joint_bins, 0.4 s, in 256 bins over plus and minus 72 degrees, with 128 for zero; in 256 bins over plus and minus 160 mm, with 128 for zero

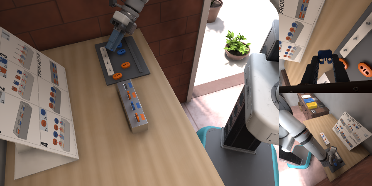R joints 118 51 88 62 60 -53, -72 -620 115, 67 -37 -64, -65 13 -75, 25. Torso joints 501. Base. Camera 542 -318 664, -60 -20 -78, -26 97 -5

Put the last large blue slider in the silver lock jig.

130 126 150 161 137 138 34 128 128 128 128
